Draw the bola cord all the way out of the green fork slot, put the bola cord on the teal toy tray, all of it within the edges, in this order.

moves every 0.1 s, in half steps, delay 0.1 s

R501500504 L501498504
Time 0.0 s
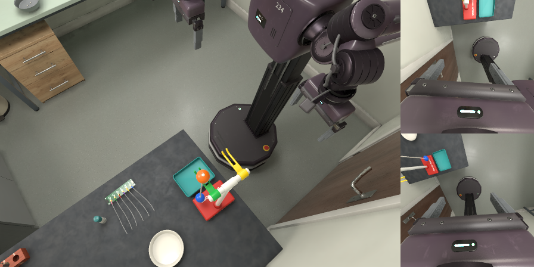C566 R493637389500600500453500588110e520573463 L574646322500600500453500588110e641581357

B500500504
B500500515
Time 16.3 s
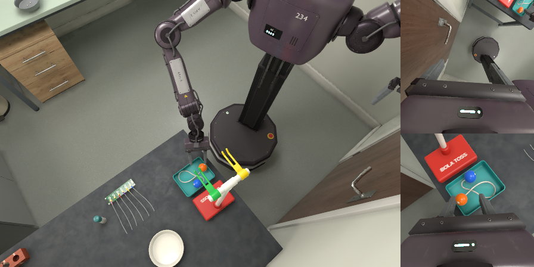C566 R503780334507582443401500487056e473668420 L636646330500600501415500552110e677581394

R499458511
R499480504
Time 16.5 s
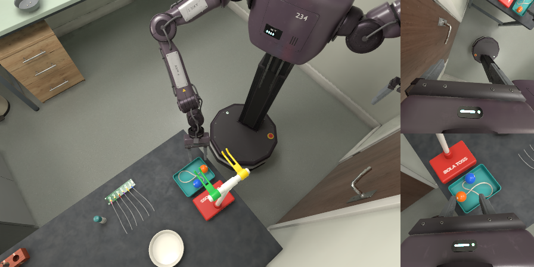C566 R503772336508582443401500487056e470663424 L636646330500600501415500552110e677581394

R500494500
hold
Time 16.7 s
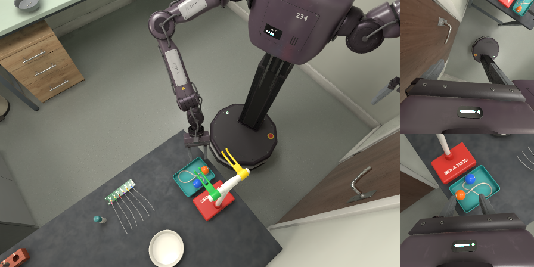C566 R503770336508582443401500487056e469662425 L636646330500600501415500552110e677581394

hold
hold
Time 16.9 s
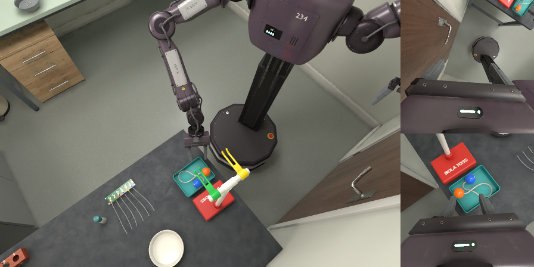C566 R503770336508582443401500487056e469662425 L636646330500600501415500552110e677581394

hold
hold
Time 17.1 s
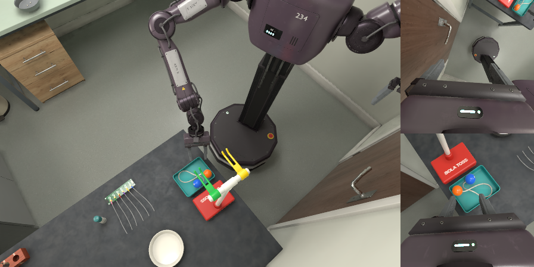C566 R503770336508582443401500487056e469662425 L636646330500600501415500552110e677581394

hold
hold
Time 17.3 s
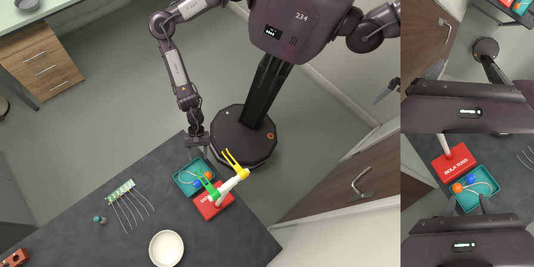C566 R503770336508582443401500487056e469662425 L636646330500600501415500552110e677581394

hold
hold
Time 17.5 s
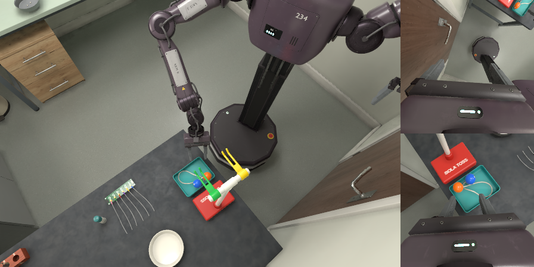C566 R503770336508582443401500487056e469662425 L636646330500600501415500552110e677581394

hold
hold
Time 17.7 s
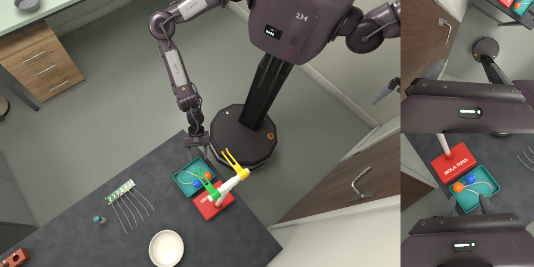C566 R503770336508582443401500487056e469662425 L636646330500600501415500552110e677581394

hold
hold
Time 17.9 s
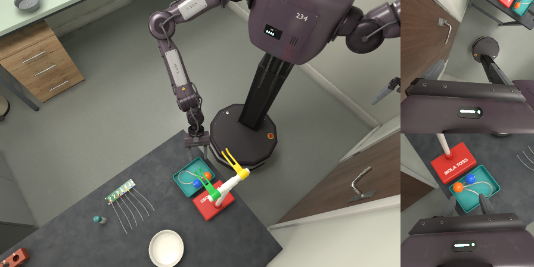C566 R503770336508582443401500487056e469662425 L636646330500600501415500552110e677581394

hold
hold
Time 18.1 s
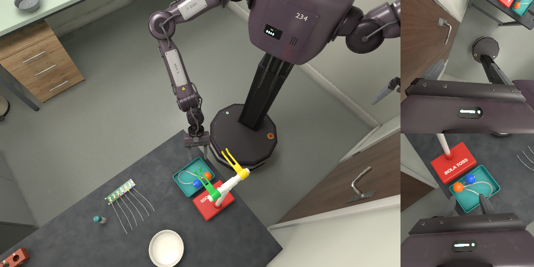C566 R503770336508582443401500487056e469662425 L636646330500600501415500552110e677581394

done
